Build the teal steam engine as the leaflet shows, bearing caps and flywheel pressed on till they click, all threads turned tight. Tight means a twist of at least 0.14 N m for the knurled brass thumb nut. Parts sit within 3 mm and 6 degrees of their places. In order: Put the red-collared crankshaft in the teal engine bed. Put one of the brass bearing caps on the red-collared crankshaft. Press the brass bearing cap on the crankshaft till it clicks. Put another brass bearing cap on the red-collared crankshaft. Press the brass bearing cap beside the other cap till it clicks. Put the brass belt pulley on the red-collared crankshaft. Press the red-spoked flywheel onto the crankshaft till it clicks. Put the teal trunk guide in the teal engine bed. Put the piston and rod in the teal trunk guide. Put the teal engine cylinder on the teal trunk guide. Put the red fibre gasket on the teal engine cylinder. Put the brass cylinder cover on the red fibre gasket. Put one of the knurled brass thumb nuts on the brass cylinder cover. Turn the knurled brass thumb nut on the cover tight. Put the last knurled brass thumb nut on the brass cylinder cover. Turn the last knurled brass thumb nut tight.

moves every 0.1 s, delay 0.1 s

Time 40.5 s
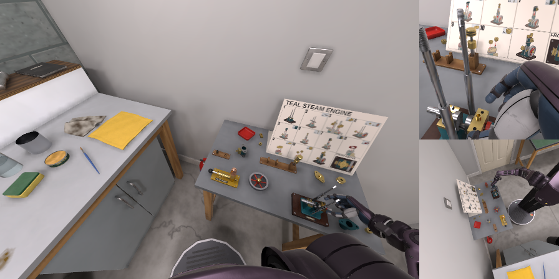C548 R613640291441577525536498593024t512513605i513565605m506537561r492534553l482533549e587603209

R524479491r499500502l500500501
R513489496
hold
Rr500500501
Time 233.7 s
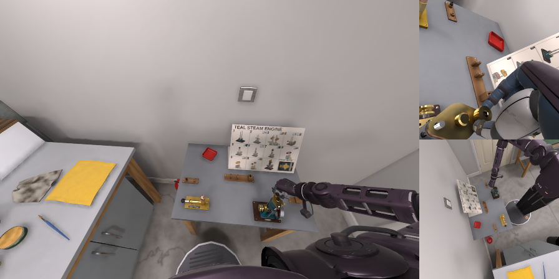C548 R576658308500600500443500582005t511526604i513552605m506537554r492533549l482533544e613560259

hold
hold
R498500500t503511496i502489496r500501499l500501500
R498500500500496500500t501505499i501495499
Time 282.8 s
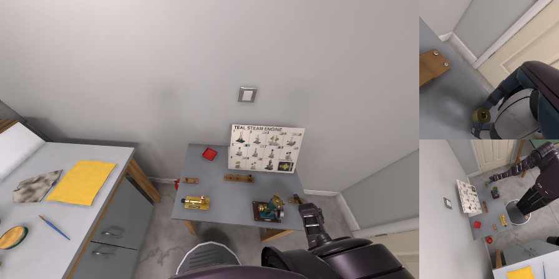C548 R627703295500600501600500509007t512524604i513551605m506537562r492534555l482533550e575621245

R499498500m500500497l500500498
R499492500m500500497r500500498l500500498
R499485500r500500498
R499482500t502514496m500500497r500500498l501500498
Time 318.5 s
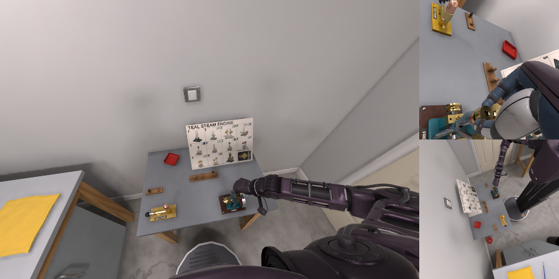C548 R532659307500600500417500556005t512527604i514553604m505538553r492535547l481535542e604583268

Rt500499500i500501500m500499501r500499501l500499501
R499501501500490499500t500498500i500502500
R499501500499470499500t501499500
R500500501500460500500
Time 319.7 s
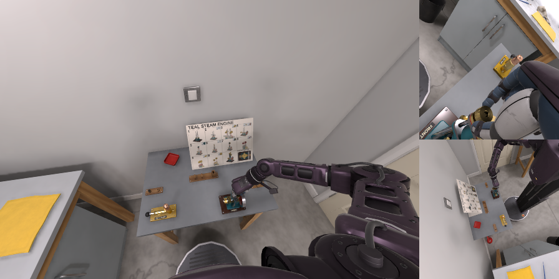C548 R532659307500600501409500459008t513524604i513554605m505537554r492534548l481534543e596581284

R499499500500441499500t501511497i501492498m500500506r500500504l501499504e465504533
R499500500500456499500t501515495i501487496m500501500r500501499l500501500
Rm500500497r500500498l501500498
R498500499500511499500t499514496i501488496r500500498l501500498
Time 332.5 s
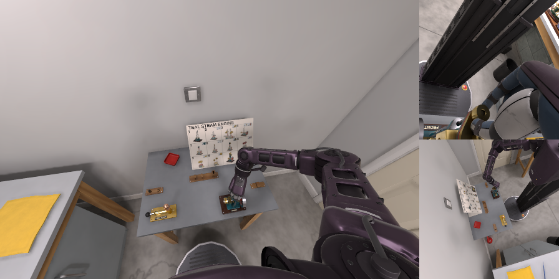C548 R532659307499600500462500408004t514527604i514551605m505536562r492534555l482533549e584582296

R501500499500558500500t502512496m500500497r500500498l501500498
R500501499500559500500t504512496i501489496r500500498
R500501499500556500500m500500497r500500498l500500498e526488473
R500501499500553500500r500500498l500500498
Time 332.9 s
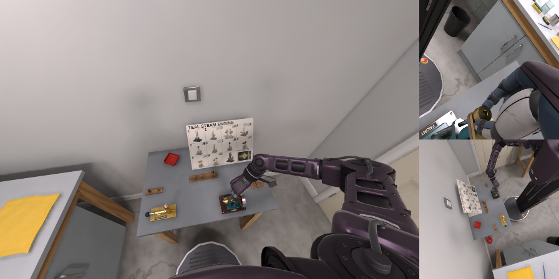C548 R532659307500600500410500457004t511527604i513552605m505536558r492534552l483533546e595580286

R500501499500547500500
R499500498500541501500m500500498r500500498l500501498e513505475
R498500497500538501500
R498500497500539501500e507523466
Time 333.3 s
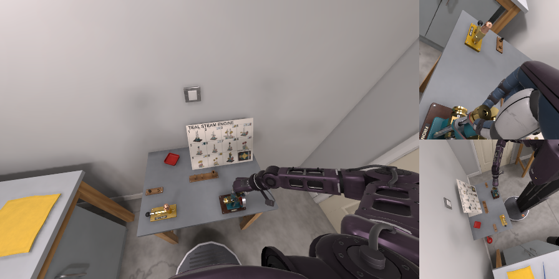C548 R532659307501600500402501521005t512527604i513552605m505537556r492534550l482533544e602577278

R498500498501542500500m500501498r500501498l500501499
R498500499501541500500
R498500500501527501500
R498500499501512501500
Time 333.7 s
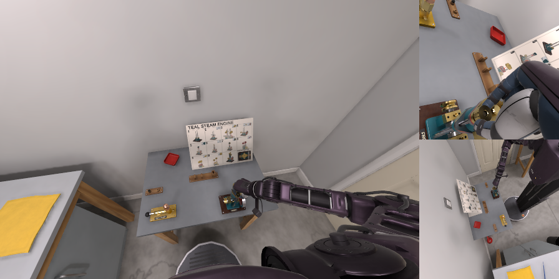C548 R532659307501600499428501569005t512527604i513552605m505537553r492534548l482535543e603586265

Rt504512496r499501499
hold
hold
hold
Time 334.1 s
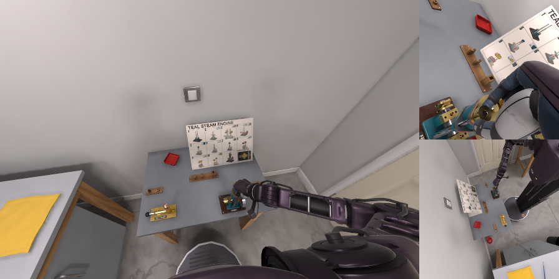C548 R532659307500600500435500576005t512527604i513552605m505538553r491535547l482535543e603588263

hold
Rt503509497i501491497r500501500
R498500499500497500500t501503499i500497499r500501500
R498501499500482500500t500499500i500501500r500499500
R498501499500467500500t500498500i500502500r500499500
R499500500500460500500
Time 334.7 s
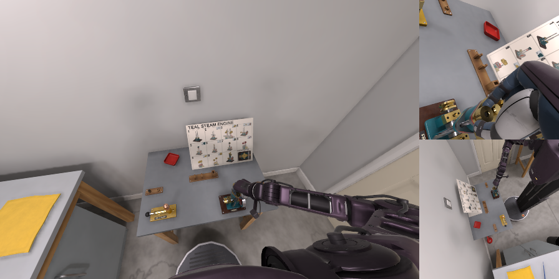C548 R532659307500600500424500565007t511526604i513554605m505538553r491535547l482535543e603587265

R500499501500461500500
R500499502500463500500
R500499501500463500500e490490525
R499499500500458500500
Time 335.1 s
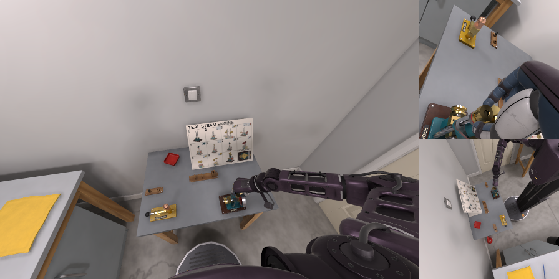C548 R532659307500600500401500516009t512524604i513555605m505538553r491535547l482535543e602578276

R498499499500452500500
R497499499500446500500
R498499499500443500500t501500501i500501500m500499505r500499504l500499503e472509530
R498499500500440500500i500499500m500499509r500499508l500498507
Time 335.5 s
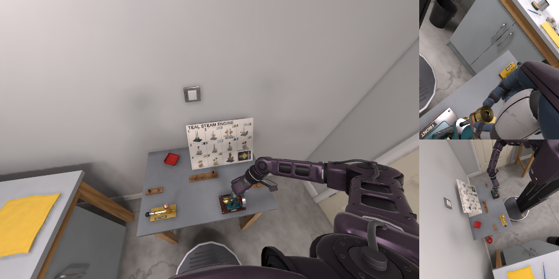C548 R532659307500600501413500450009t512524604i513555605m505537553r491535547l482535543e596580285

R498499500500441500500t502506499i501494499m500499507r500499506l500498506e465503533
R499499500500456499500t502512497i502488497m500500501r500501501l501500501e472498526
Rt501514496i502487496m500500497r500500498
R499500499500512499500t500513496i502487496
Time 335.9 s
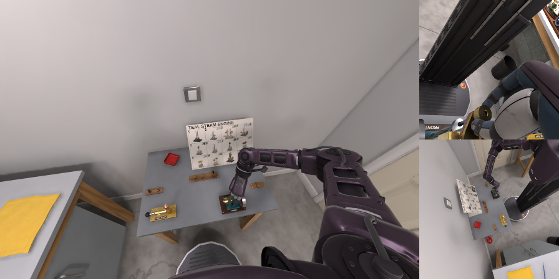C548 R532659307499600500464500407005t514527604i513553605m505536559r491534553l482533548e584581297

R500500498500538500500m500500497r500500498l500500498
R500500499500554500500r500500498
R500500499500559500500m500500497r500500498l500500498
R499500499500559500500t503513496r500500498
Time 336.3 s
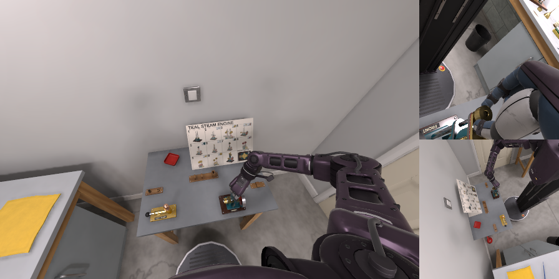C548 R532659307500600500422500438005t512527604i514552605m505536556r492534550l482533546e590580291

R499500499500555500500
R499500500500551500500m500501499r500501498l500501498
R499500499500544501500
R498499498500539501500e512506476
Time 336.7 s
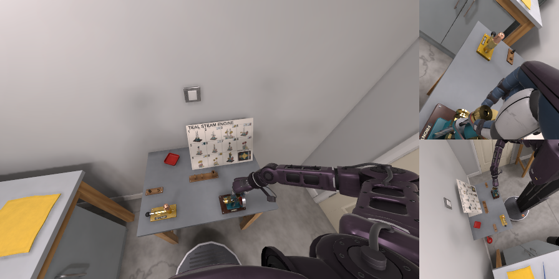C548 R532659307501600500400501507005t512527604i514552605m505537554r492534548l482534544e600577281

R498500498500537501500e510517469
R498500499501539500500
R498500499501541500500t504513496m500501499r500501499l500501500
R499499500501537500500t503508498i501492498
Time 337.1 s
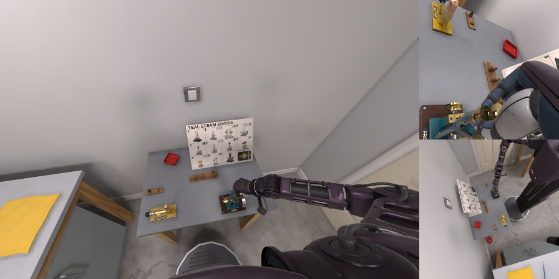C548 R532659307500600499417500556005t511527604i514552605m505537553r492535548l482534543e603582270

R499499500501522500500t500501500i500499500m500499500r500500501l500499500
R498500500501501500500t500498500i500501500m500499501r500499501l500499500
R498501499500479500500t500498500i500502500
R499500499500464500500
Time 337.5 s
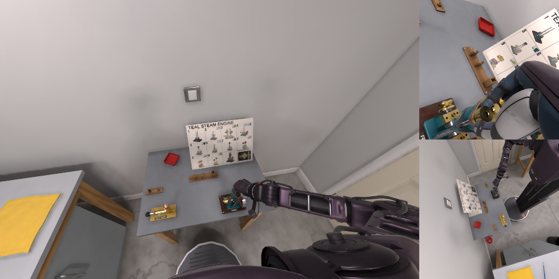C548 R532659307500600500430500572008t511525604i514554605m505537553r492535548l481534543e603587265

R500499501500459500500
R500499502501461500500
R500499502501463500500t500499500i500499500m500500501r500500501l501500501
R499500500500462500500
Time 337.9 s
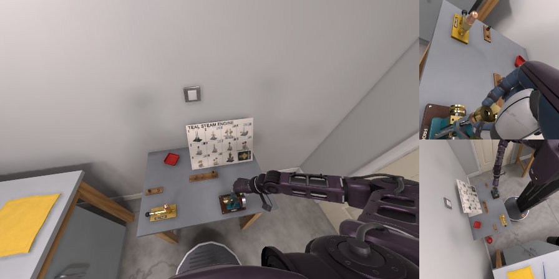C548 R532659307500600500403500525009t511524604i514555605m505537554r492534548l481534543e603579275

R498499499500456500500t500499500
R498499499500450500500
R498499499500444500500i500499499e476508528
R498499500500442500500t501503501i499500500m500500508r500499506l500499506
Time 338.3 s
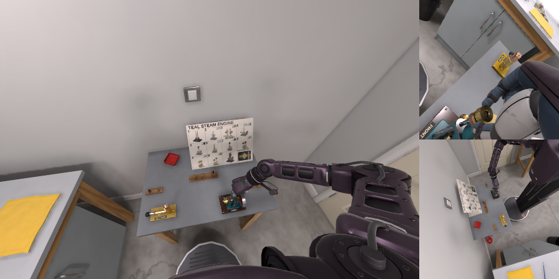C548 R532659307500600501407500463009t511524604i514555605m505537554r492535549l482534544e598579283

R498499500500440500500t501504499i499496499
R499499500500445499500t502509498i500491498m500500504r500500503l500500503e466504530
R499500500500464499500t502514495i502486495m500500497r500500498l500500498
R499500500500489499500m500500497l501500498e490495511
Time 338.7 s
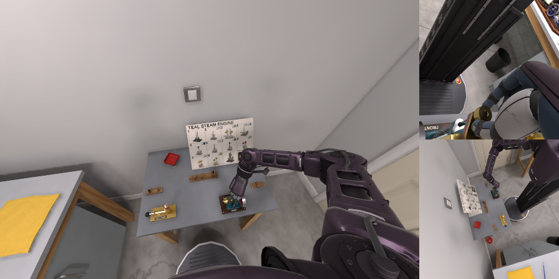C548 R532659307499600500460500408006t513526604i513553605m505537561r492534554l482533549e586582295

R500500499500520499500i502487496m500500497l501500498
R500499498500544499500t499513496m500500497r500500498l501501498
R500499499500557500500r500500498
R500499499500559500500m500500497r500500498l500500498
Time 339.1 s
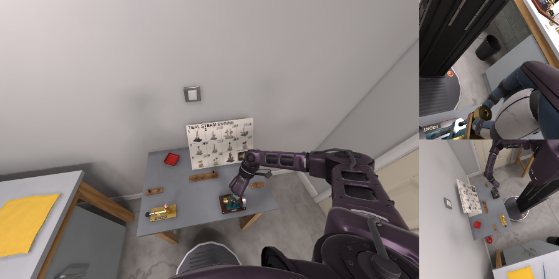C548 R532659307500600500431500427005t512527604i513552605m506537556r492534551l483534546e588580294

R499500499500557500500r500500498l500500498
R499500500500554500500
R499500500500548500500i502486495m500501498r500501498
R499499499501542501500e513499479
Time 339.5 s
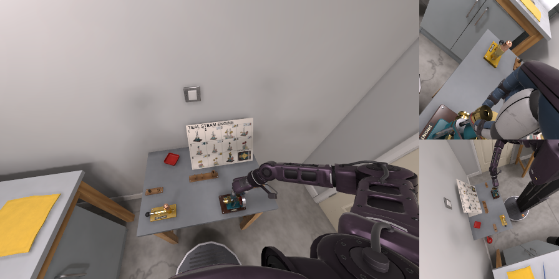C548 R532659307501600500400501496005t511527604i513553605m506537554r492534549l482534544e599577283

R498499498501538501500e511510473
R498500498500537501500
R499500499500540500500t503513496r499501499l500501499e505524467
R499499500500541500500
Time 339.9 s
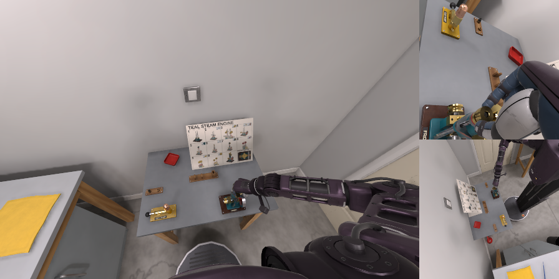C548 R532659307500600499412500548005t510527604i513552605m506538553r492534548l482534543e603580273

R499499500501533500500t506513496
R500499501501518500500
hold
R499500500
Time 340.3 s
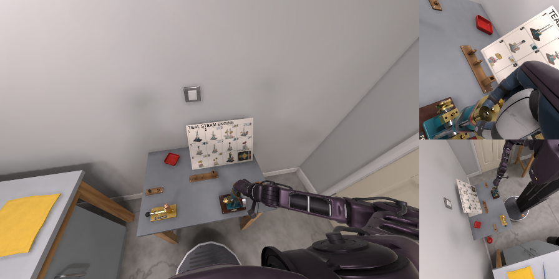C548 R532659307500600500436500576006t510527604i513552605m506538553r491535547l482535543e603588264

Rt505511497i502489497r500501500
Rt503508498i501492498
Rt501502499i500498499r500501500
Rt500499500i500501500r500499500
Rt500497500i500503500r500499500
hold
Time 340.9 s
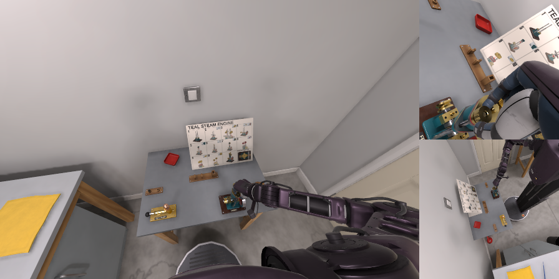C548 R532659307500600500436500576008t510525604i513554605m506538553r492535547l482535543e603588264

hold
Rt501499500m500499502r500500501l500500501
Rt502499500m500500505r500500503l500499503
R499501500500496500500i500501500m500500505r500501504l501498505
R499501499500479500500m500500503r500499505l500499504
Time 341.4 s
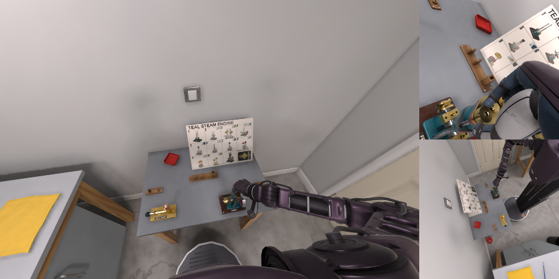C548 R532659307500600500436500576011t511523604i513556605m506537555r492535548l482535544e603588264

R499501499500463500500t501499500m500498504r500500503
R499500500500459500500m499500504r500499504l500500503
R500500501500462500500m499500504
R500500501500464500500
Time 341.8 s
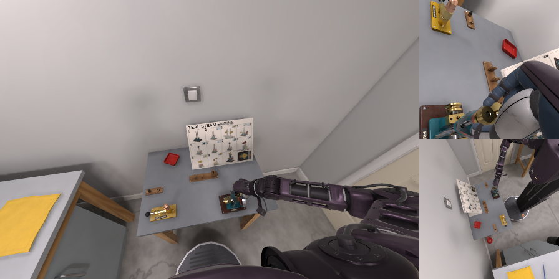C548 R532660307500600500411500545012t512522604i513557605m506536560r492534553l482533548e603581272

R500499501500462500500m500500501
R498499500500459500500
R498499499500455500500e484504521
R497499499500451500500
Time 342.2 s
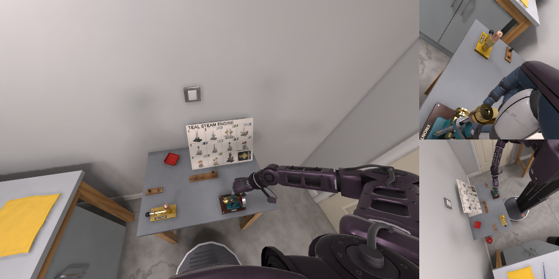C548 R532660307500600501400500494012t513522604i513557605m505536562r492534555l482533550e600578281

R498499500500448500500
R498499500499446500500e471507529
R499500499499454500500
R499500499500473499500
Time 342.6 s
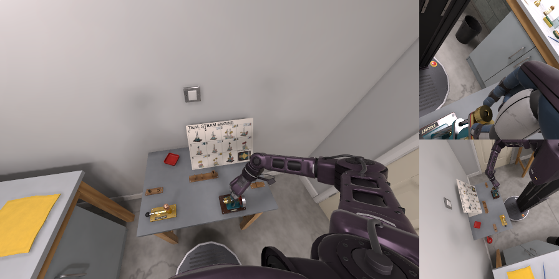C548 R532660307499600500428500430012t513522604i513557605m505536562r492534555l482533550e590581291

R500500499
hold
hold
Rt500502500i500498500
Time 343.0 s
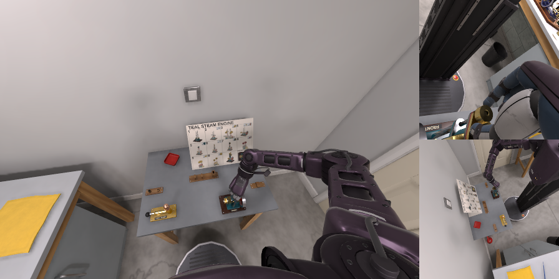C548 R532659307499600500447500415012t513522604i513557605m505536562r492534555l482533550e587581294

Rt500504500i500496500
hold
Rt500503500i500496500
Rt500503500i500501500
Rt500508498i501491497
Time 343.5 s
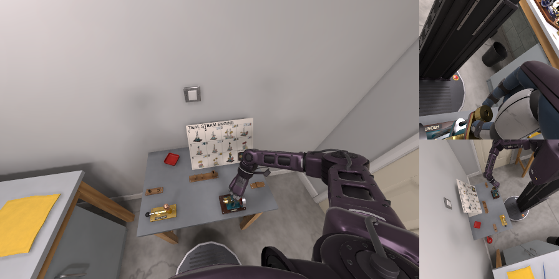C548 R532659307500600500446500416008t513525604i513554606m505536562r492534555l482533550e587581294

Rt502521492i504478491m500500498r500500498l500500498
Rt504531484i506468482m500500497
R499499499500501500500t504530485i504469483r500500497l501500498
R499499499500518500500t503522491i499479490m500500497l501501498e511496492
R497499500500541500500t504519492i501481492r500500498
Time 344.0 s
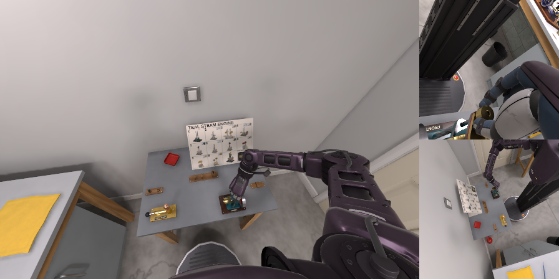C548 R532660307500600500446500416003t512528603i516551604m505537559r492534553l482533548e587581294

R497499500500555500500t505524490i503478490m500500497r500500498l500500498
R498499501501559500500t506527487i504475487r500500498l500500498e529488472
R498500502501552500500t506524489i504478490m500500497r500500498
R498499503501544501500t507527487i505475488r500500498l500500498
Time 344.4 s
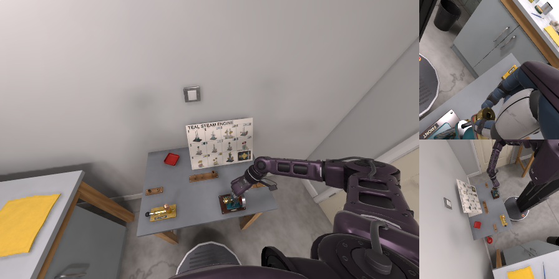C548 R532660307501600500406501466004t511527604i513551604m505537556r492534551l482534546e596578286

R499499503500537501500t509530484i506473485m500500498r500500498
R499499503500536501500t510532483i506472484m500501498r500501498l500501498e511505478
R498499503500536501500
R499499504501536500500i505474485
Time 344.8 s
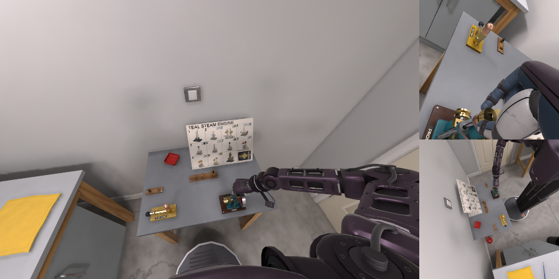C548 R532660306500600499402500522003t509527603i514549604m505537554r492534548l482534544e602577279

R502499507502534499500t499517490i505475485r499501499
R504499507502523499500t498515492i505477487
hold
R504499507501502499500t493487506i499507503m500499507r500499506l501498505
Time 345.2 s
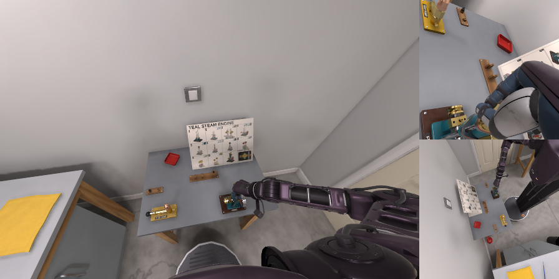C548 R531660306499600499420500560000t520541599i515543603m505538553r491535547l482535543e604584270

hold
Rl500499504
Ri498506501m500500505l500500502
Rt496497500i498506501r500500502
